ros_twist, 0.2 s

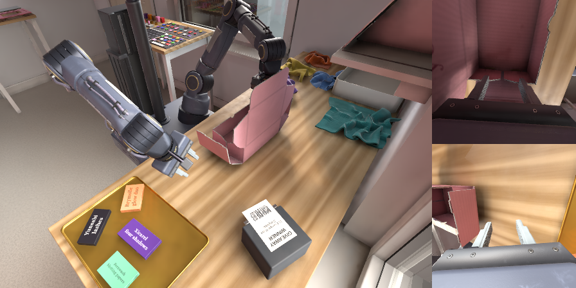R 457 -207 84, -2 49 -87, 12 -87 -49, 50. L 448 186 82, 0 0 -100, -100 0 0, 62. Base. Camera 854 -476 606, -52 51 -68, 72 70 -3

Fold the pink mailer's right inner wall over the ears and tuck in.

right_twist: {linear: {x: -0.012, y: -0.006, z: -0.065}, angular: {x: 0.07, y: 0.16, z: -0.40}}
right_gripper: {position: 0.050}
left_twist: {linear: {x: 0.000, y: 0.000, z: 0.000}, angular: {x: 0.00, y: 0.00, z: 0.00}}
left_gripper: {position: 0.062}
cmd_vel: {linear: {x: 0.000, y: 0.000}, angular: {z: 0.00}}
